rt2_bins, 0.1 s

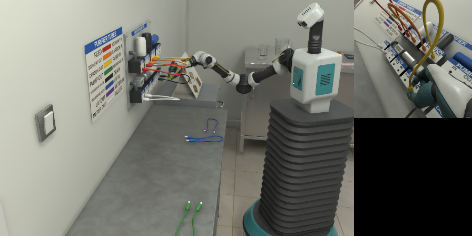R 654 -409 1062, 63 3 -78, 74 26 61, 1, tips 15 36 123, 16 60 124, 6 45 63, -10 42 56, -22 41 51. Base. Camera 1102 1525 1668, -22 -89 -40, -97 24 0

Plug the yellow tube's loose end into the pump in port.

0 125 125 138 120 121 141 255 128 128 128 128 128 128 128 128 128 128 128 128 128 128 128 128 128 128
